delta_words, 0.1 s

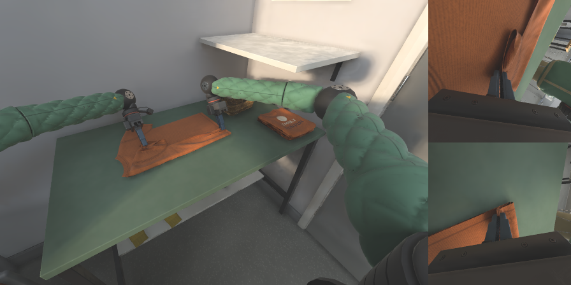R 41 486 733, 29 88 -39, 51 -48 -71, 4. L -302 485 604, 40 73 -55, 43 -68 -59, 4. Base. Head -21 38. Camera 511, 0 62 78, 100 0 0

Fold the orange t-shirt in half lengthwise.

R right 0 tipaway 1 tipleft 1 open 2 L up 1 tipaway 0 open 2
